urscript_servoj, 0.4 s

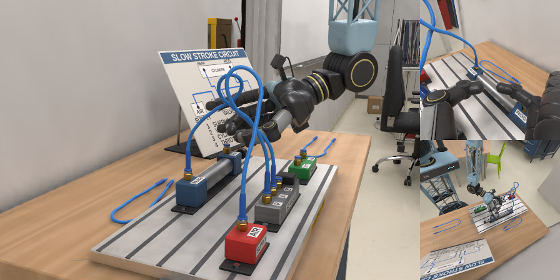R joints -31 52 -7 133 -1 -69 92, 671 279 130, 82 38 -43, 45 -89 6, 24, tips 0 -24 158, 30 122 159, 0 23 160, -30 125 157. Torso joints 648. Base. Camera 604 1073 319, 13 -96 -24, -99 -14 0
servoj([-0.5472, 0.9033, -0.1268, 2.3280, -0.0122, -1.2078, 1.6120])
rq_move(215)
set_thumb([0.000, -0.024, 0.158])
set_index([0.030, 0.122, 0.159])
set_middle([0.000, 0.023, 0.160])
set_ring([-0.030, 0.125, 0.157])
set_torso([0.648])
set_base([0.000, 0.000, 0.0000])

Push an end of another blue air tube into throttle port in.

servoj([-0.6171, 0.7555, -0.2528, 2.2452, 0.0217, -0.6263, 1.4100])
rq_move(208)
set_thumb([0.000, -0.026, 0.158])
set_index([0.030, 0.125, 0.156])
set_middle([0.000, 0.025, 0.160])
